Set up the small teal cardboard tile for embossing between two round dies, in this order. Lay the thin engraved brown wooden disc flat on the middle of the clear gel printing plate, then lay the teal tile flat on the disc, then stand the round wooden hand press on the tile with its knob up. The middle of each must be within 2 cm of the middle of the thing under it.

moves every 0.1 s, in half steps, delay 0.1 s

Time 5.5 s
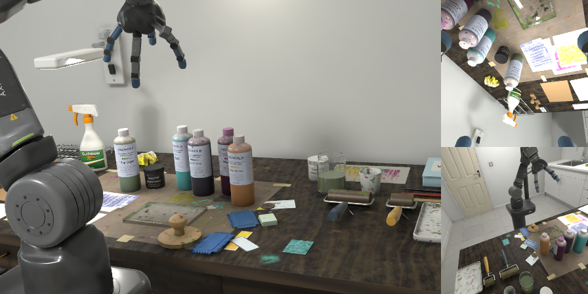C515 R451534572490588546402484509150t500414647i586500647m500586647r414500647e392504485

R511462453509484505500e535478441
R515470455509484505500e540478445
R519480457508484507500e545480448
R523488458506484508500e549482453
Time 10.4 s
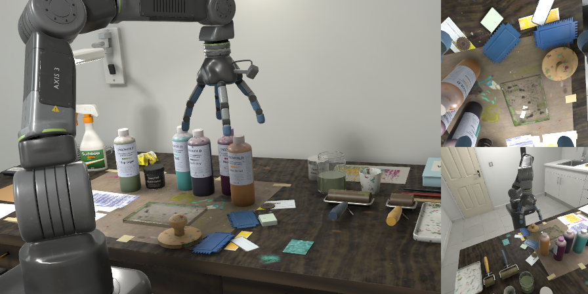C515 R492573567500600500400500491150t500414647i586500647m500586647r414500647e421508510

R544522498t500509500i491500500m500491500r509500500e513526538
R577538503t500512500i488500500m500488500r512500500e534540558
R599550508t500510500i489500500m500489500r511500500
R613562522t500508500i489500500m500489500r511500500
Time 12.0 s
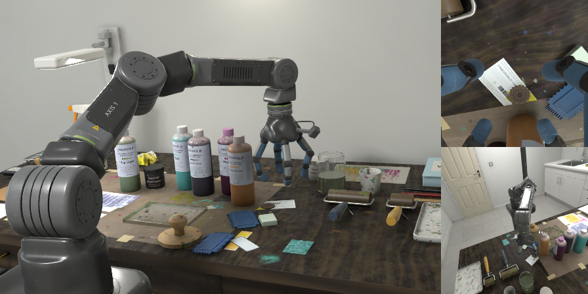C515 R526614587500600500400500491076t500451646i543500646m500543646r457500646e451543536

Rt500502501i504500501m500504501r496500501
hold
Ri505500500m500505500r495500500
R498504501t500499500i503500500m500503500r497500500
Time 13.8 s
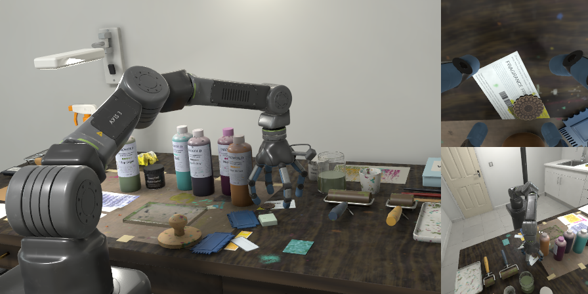C515 R523629593500600500404500474094t500444646i555500647m500555647r445500647e451550539

R492488493500510500500t500512500i488500500m500488500r512500500
R489492493500510500500t500502500i496500500m500496500r504500500
R483500495500510500500t500512497i483500496m500483496r517500496
R482506497500510500500t500504500i496500500m500496500r504500500
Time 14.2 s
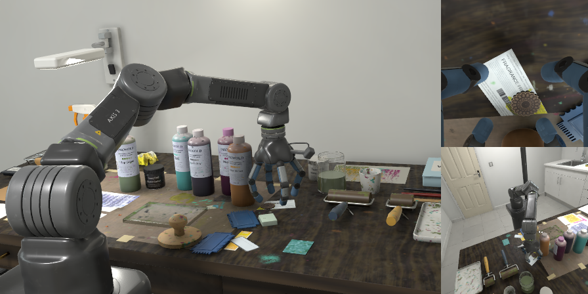C515 R522628592500600500402500478074t500455647i545500647m500545647r455500647e449549539

R486506498t500510498i487500497m500487497r513500497
R492504499t500498501i504500501m500504501r496500501
Rt500498501m500504501r496500501
Ri506500502
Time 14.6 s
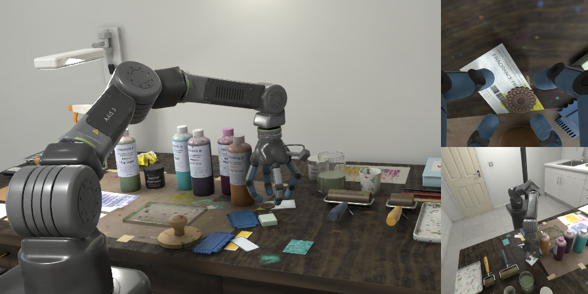C515 R519629592500600500402500482057t500463645i535500645m500535645r465500645e447548539

hold
hold
R500502500
R500506500
R500512500
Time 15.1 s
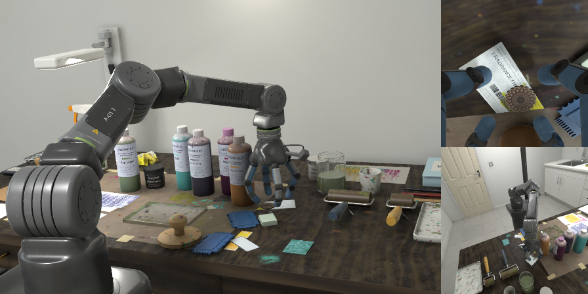C515 R519629592500600500402500482066t500459647i541500647m500541647r459500647e447547539

R500514500
R500514500
R500514500
R500516500
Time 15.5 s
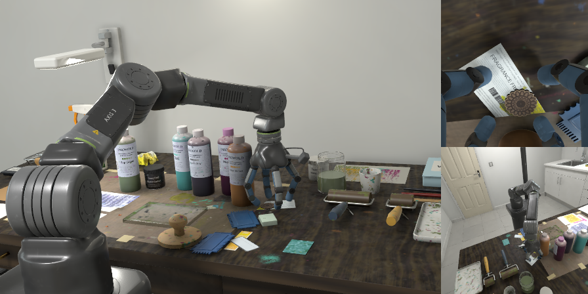C515 R519631592500600500402500482066t500459647i541500647m500541647r459500647e447548539

R500516500
R500516500
R500500500
hold
hold
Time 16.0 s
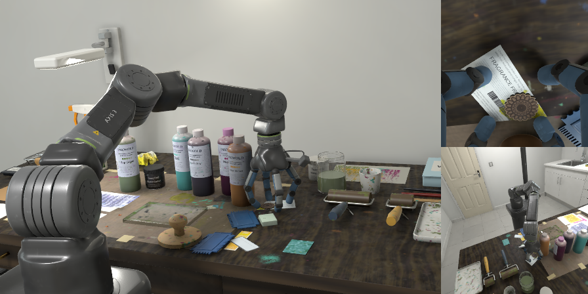C515 R519632592500600500402500482066t500459647i541500647m500541646r459500647e447549540

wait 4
R500498500
Rt500503500i497500500m500498500r503500500
Rt500508500i491500500m500492500r508500500
R500498500t500512500i488500500m500488500r512500500
Rt500508500i492500500m500492500r508500500
Rt500504499i494500499m500494499r506500499
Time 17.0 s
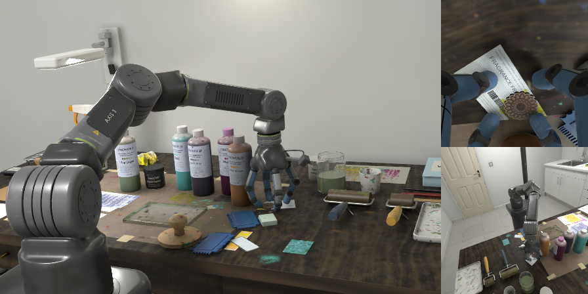C515 R519632592500600500402500482049t500468647i533500647m500533647r467500647e447549540

Rt500502500i498500500m500498500r502500500
Rt500501500i498500500r502500500
Rt500504499i495500498m500495498r505500498
Rt500500501i499500500m500499500r501500500
Rt500503499i495500498m500495498r505500498
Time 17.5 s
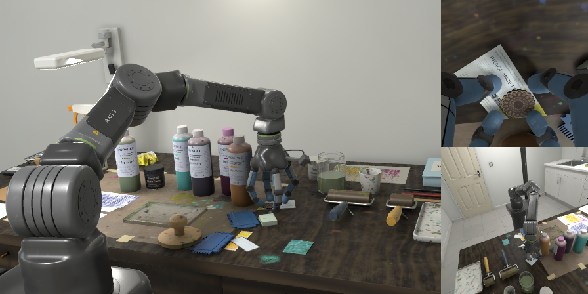C515 R519632592500600500402500482040t500472646i528500646m500528646r472500646e447549540

Rt500499501i501500501m500501501r499500501
R500502500t500502499i498500500m500498500r502500500
R500504500t500501500i500500501m500500501r500500501
R500506500t500504501i497500501m500497501r503500501
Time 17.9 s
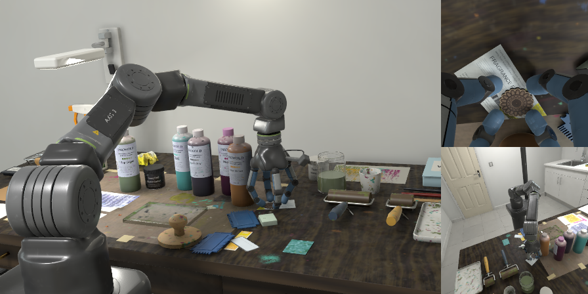C515 R519632592500600500402500482038t500473646i527500646m500527646r473500646e447549540

R500504500t500503501i496500501m500497501r503500501
Rt500504500i496500500m500497500r504500500
Rt500506500i494500500m500496501r505500500
Ri494500500m500495500r505500500
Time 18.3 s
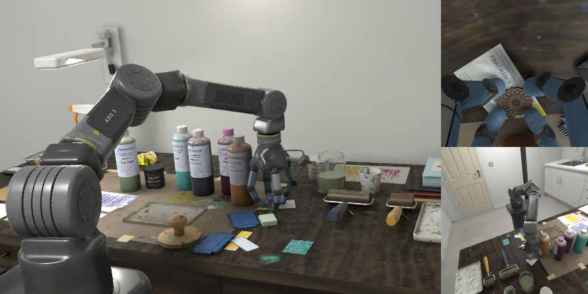C515 R519632592500600500402500482033t500477647i523500647m500526646r476500647e447549540

Rt500505500i495500500r505500500
Rt500506500i494500500m499494500r500501500
Rt500506500i494500500m499499500
Rt500505500i499500500
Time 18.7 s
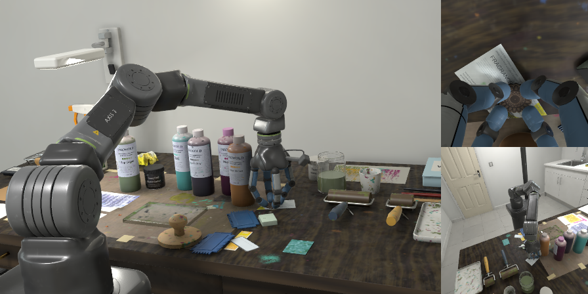C515 R519632592500600500402500482021t500484647i518500647m500521647r478500647e447549540

Rt500502498i497500498m500496498r505500498
Rt500503497i494499496m500492497r509500497
hold
R500498500i493500497
R502488499
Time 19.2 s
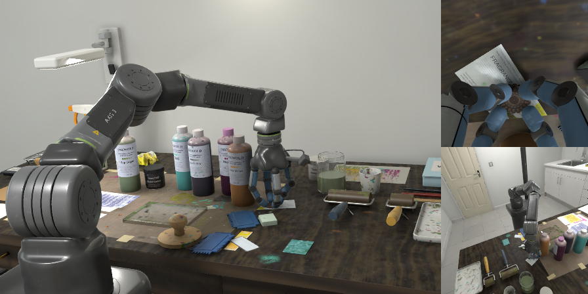C515 R519632592500600500402500482021t500485646i517500647m501522647r477500647e447549540

R506472498
R511460494
R511466494
R507478497
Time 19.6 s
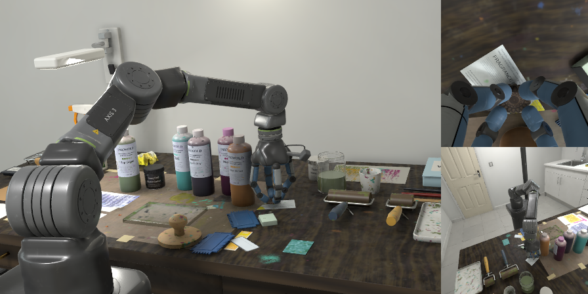C515 R520628592500600500402500482021t500485646i517500647m500522647r477500647e447548539

hold
hold
hold
hold
R504480492
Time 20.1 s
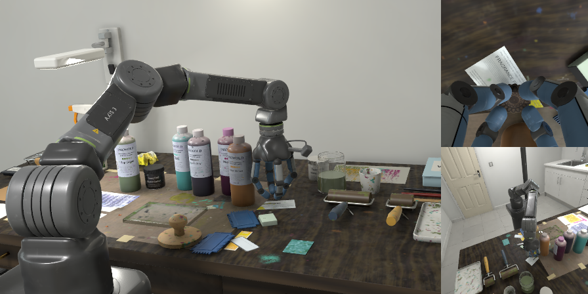C515 R521626591500600500402500482021t500485646i517500647m500522647r477500647e448547539

R504462479
R482448453500502500500
R454450430500506500500
R421462412500510500500
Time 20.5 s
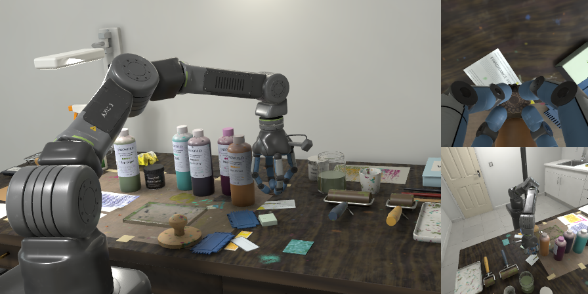C515 R520620587500600500401500483021t500485646i517500647m500522647r477500647e446543537

R401478402500514500500
R385490405500516500500
R374498414498518501500
R363500435498520501500
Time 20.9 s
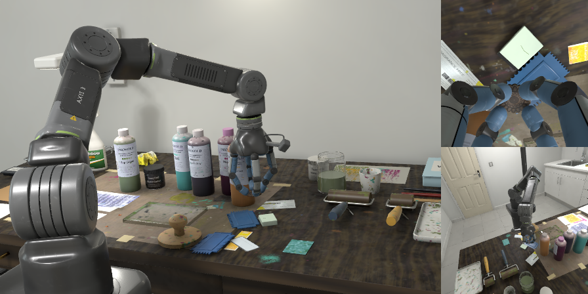C515 R505616573500600501400501490021t500485646i517500647m500522647r477500647e430528532

R356502462498520501500
R355502498498520501500
R357502530498520501500
R364502558498518501500
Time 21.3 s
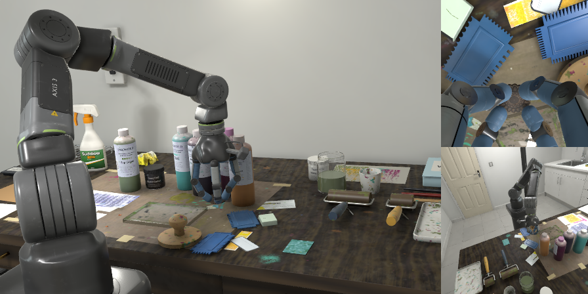C515 R483617568500600501400500501021t500485646i517500647m500522647r477500647e413519523

R370504574498518501500
R379512582498514501500
R387524580500512500500
R407538567
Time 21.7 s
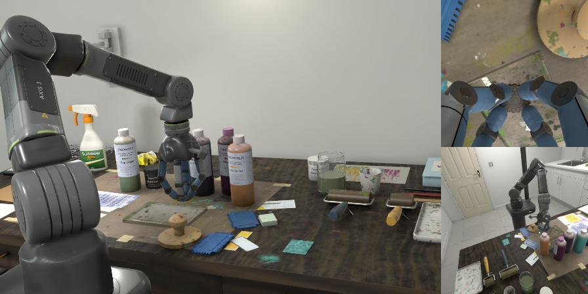C515 R462617579500600500401500510021t500485646i517500647m500522647r477500647e401520521

R430548551
R455550534
R475548520
R488540510
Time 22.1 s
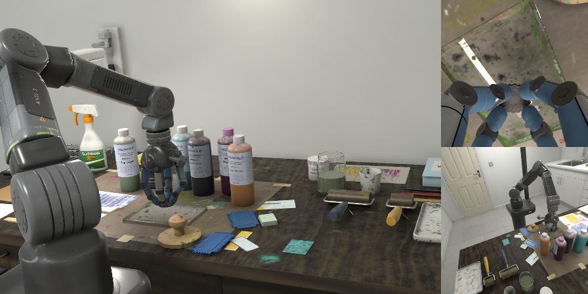C515 R452625587500600500401500513021t500485646i517500647m500522647r477500647e396526524

R495532504
R498520501
hold
hold
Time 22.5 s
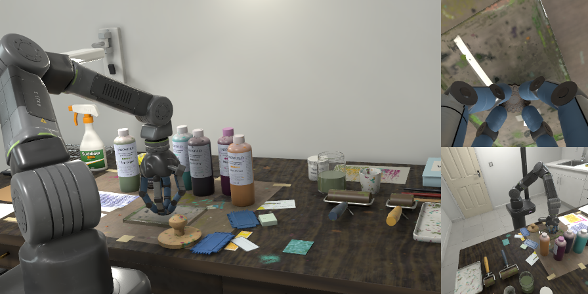C515 R451629588500600500401500513021t500485646i518500647m500522647r478500647e395529526

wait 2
R500500500i493500497r508500497
R500498500t500500499i497500498m500496498r504500498
R500494500t500492500i506500499m500503499r498500499
R503476497t500487500i511500499m500507499r494500499
R509454492t500488501i512500500m500509500r492500500
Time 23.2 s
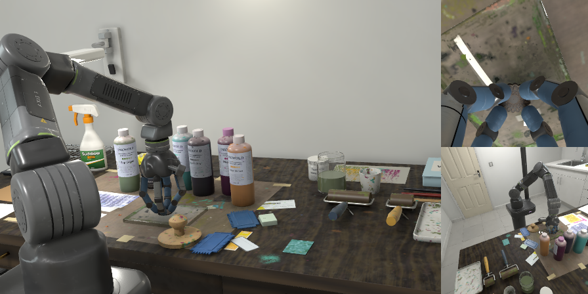C515 R451629588500600500401500513022t500483646i518500646m500521646r478500647e395529526

R533436474500504500500i508500501m500506501
R558432454500506500500r498500500
R585444434500510500500t500494500i506500500m500506500r494500500
R601462421498512501500t500489500i511500500m500511500r490500500
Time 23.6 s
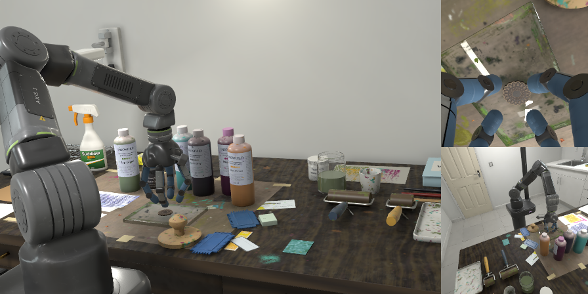C515 R455621585500600501401500514041t500472647i529500647m500529647r471500647e396524523

R610480414498514501500
R614490409500514500500
R615496407500516500500
R615498407500516500500
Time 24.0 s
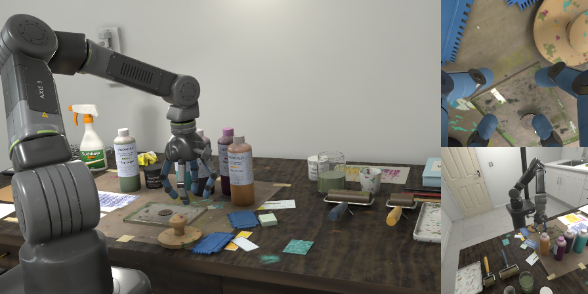C515 R471616572500600500402500521062t500461647i539500647m500539647r462500647e403519521

R617500409500518500500
R618500408499518498500
R617500409499518498500
R617500409499516498500
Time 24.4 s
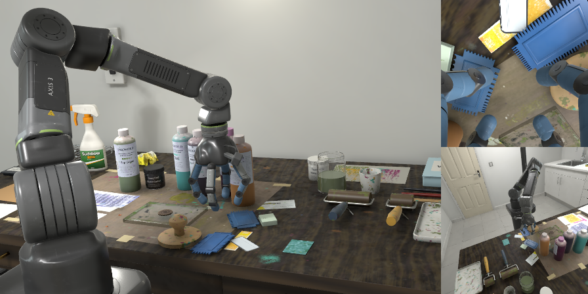C515 R489616558500600501405499530063t500461647i540500647m500540647r461500647e413518522

R617502409500514500500
R617504409500514500500
R617510409500512500500
R611522411500512500500
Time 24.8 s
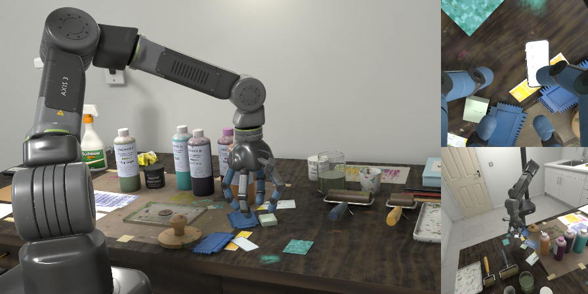C515 R508616543500600500407500538063t500461647i540500647m500540647r461500647e425519524

R597540422
R578558437
R551564459
R528558477
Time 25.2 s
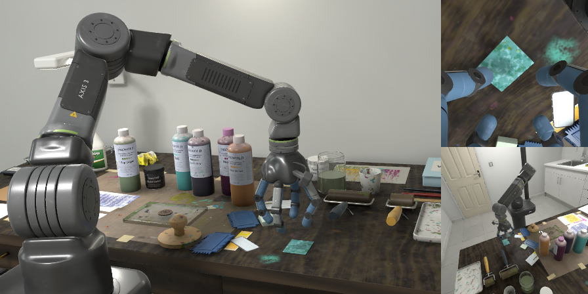C515 R523621531499600500409499542063t500461647i540500647m500540647r461500647e439523526

R511540491
hold
hold
hold
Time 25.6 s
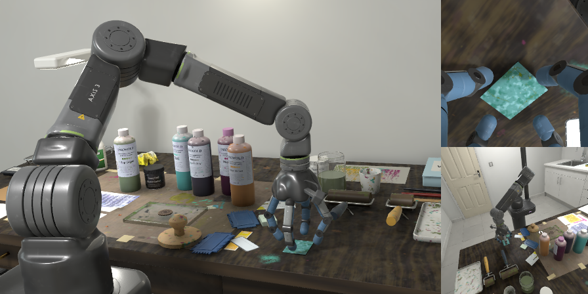C515 R527629528499600500409499542063t500461647i540500647m500540647r461500647e444527527

hold
R500510503
R501518507
R499522508
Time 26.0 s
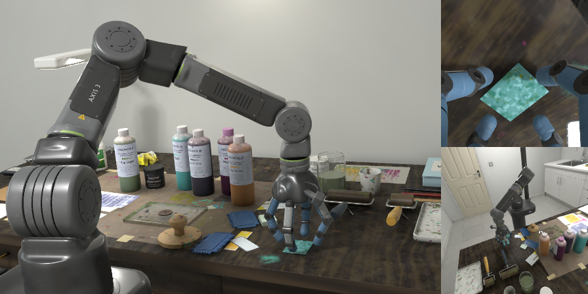C515 R527630528500600500409500543063t500461647i540500647m500540647r461500647e444527527

R499520506
R498514501
R500508500
hold
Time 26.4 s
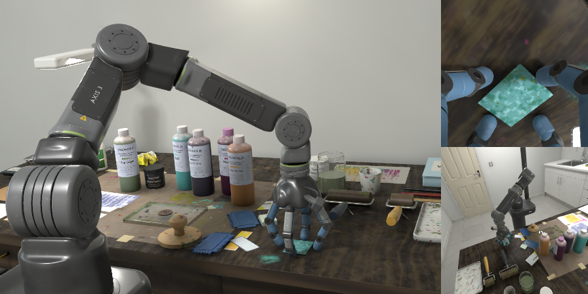C515 R527632529500600500410500543063t500461647i540500646m500540647r461500647e445528528

Rt500505500i495500500m500495500r505500500
hold
Rt500505500r505500500
Rt500506500i495500500m500495500r505500500
Ri495500500m500495500r505500500
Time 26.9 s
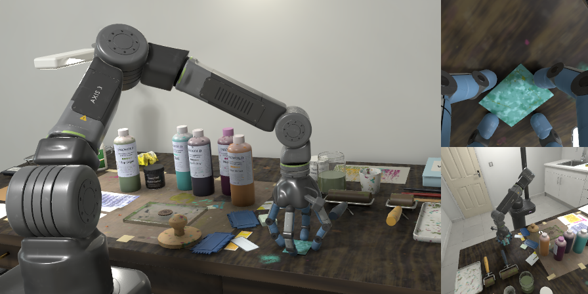C515 R527632529500600500410500543054t500465647i536500647m500536647r464500647e445528528

Rt500505500i500499500m500495500r501500500
Rt500505500i501500500m500495500
Rt500505500m500495500
Rt500505500m500495500
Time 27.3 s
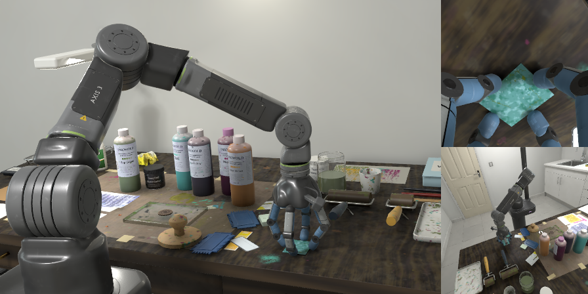C515 R527632529500600500410500543043t500472647i536500646m500530647r465500647e445528528

Rt500501500i499500500m500499500r501500500
Rt500504498i494500499m500494498r506500498
Rt500505498i493500498m500493497r508500498
R500500500
R500494500
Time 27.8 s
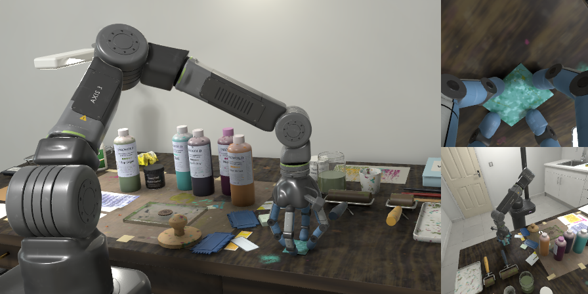C515 R527632529500600501410500543035t500477646i534500646m500527646r467500646e445528528

R500480500i495500499
R500464500
R500460500
hold
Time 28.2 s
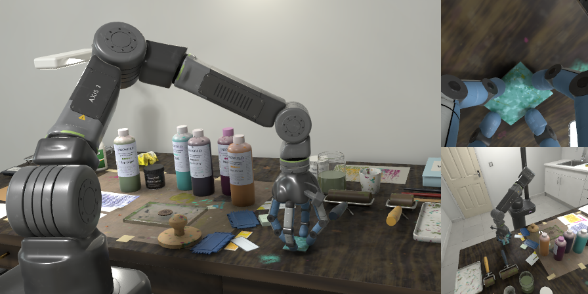C515 R527629529500600500409500542035t500476646i534500646m500527646r468500646e445527528

R500486500
hold
hold
hold
R495478504
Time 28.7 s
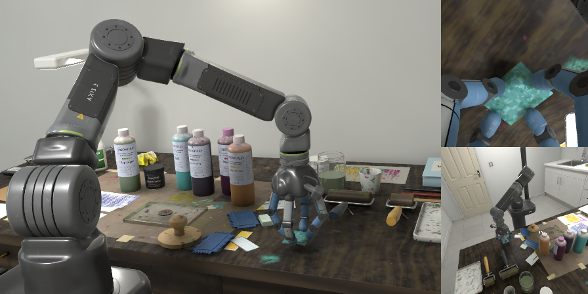C515 R527626529500600500410500543035t500476646i534500646m500527646r468500646e444526527

R486458511
R459444533
R430446554
R405460574
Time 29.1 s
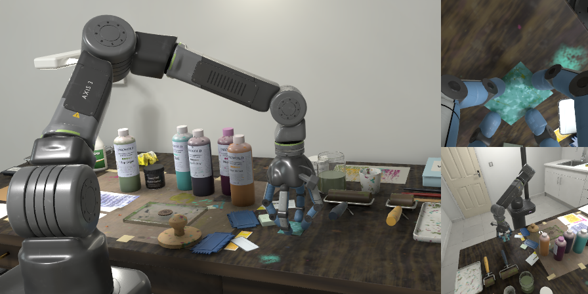C515 R524620532500600501410500543035t500476646i534500646m500527646r468500646e440524526

R390474583
R384488588
R381494591
R381498591
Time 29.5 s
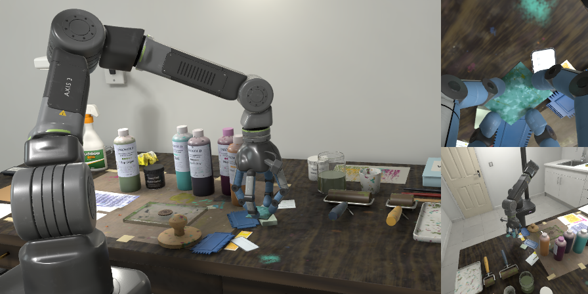C515 R507616545500600500409500543035t500476646i534500646m500527646r468500646e426520525

R381500591
R381500591
R382500592
R382500592
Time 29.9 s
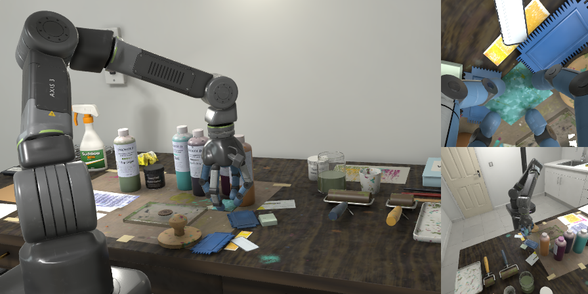C515 R488616559500600500410500543035t500476646i534500646m500527646r468500646e413519523

R382500592
R381502591
R381504591
R385514587
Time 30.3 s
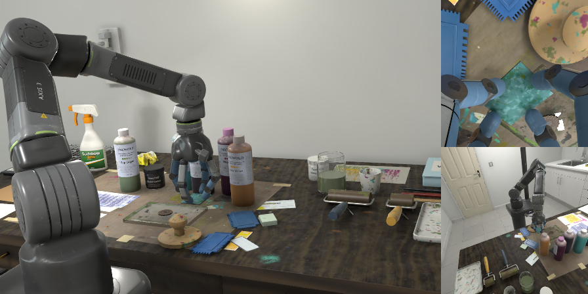C515 R470616574500600500410500543035t500476646i534500646m500527646r468500646e402522522

R393526581
R413538567
R435546550
R458548531
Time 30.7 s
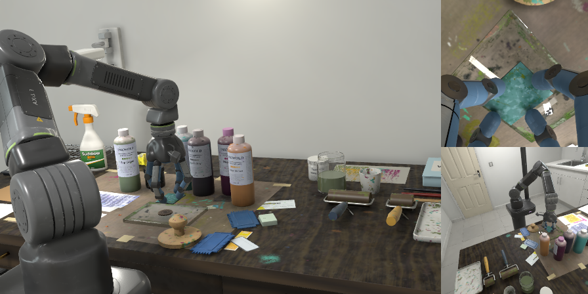C515 R454620586500600500409500543035t500476646i534500646m500527646r468500646e394526524

R477546519
R489540509
R497532503
R498520501
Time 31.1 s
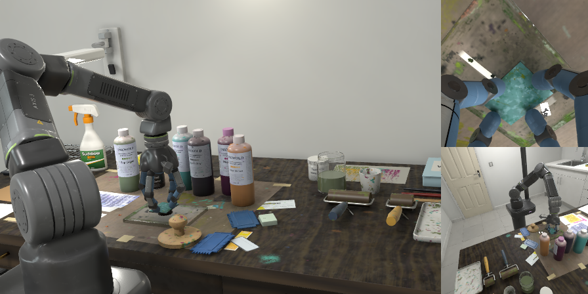C515 R450627589500600500409500543035t500476646i534500646m500527646r468500646e393531526

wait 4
R500500500t500502499m500496499
R500498500t500497500i498500499m499500500r502500499
R500494500t500489501i503500500m500508501r496500500
R502476496t500484501i506500500m500513501r492500500
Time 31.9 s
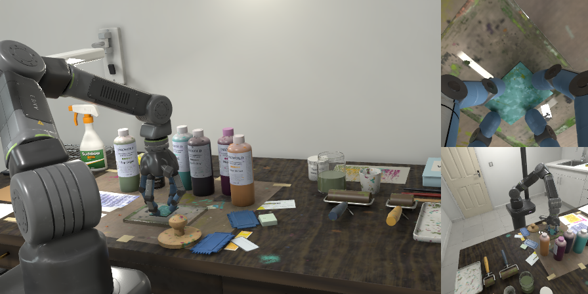C515 R450629590500600500410500543035t500476646i534500646m500527646r468500646e393532527

R504454489i507500501m500513501
R511432466t500492500
R520420438t500503500i497500501m500498500r503500501
R529428408t500504499i496500499m500495499r504500499
